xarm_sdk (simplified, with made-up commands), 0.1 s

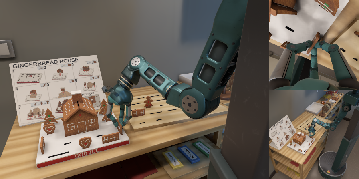R 320 308 57, -4 7 -100, 37 -93 -8, 4, tips 0 -14 153, 7 4 151, -7 4 151. Base. Camera -325 243 448, 93 0 -36, -1 -100 -2
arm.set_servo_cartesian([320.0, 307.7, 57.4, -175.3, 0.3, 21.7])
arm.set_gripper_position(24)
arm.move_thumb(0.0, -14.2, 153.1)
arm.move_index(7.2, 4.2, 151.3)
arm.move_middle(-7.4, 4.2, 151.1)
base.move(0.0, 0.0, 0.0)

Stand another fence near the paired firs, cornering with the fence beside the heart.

arm.set_servo_cartesian([320.1, 307.8, 52.3, -175.3, 0.3, 21.7])
arm.set_gripper_position(0)
arm.move_thumb(0.0, -0.4, 146.7)
arm.move_index(-4.3, -2.6, 143.7)
arm.move_middle(2.8, -1.9, 144.6)
base.move(-0.1, 0.0, 0.0)
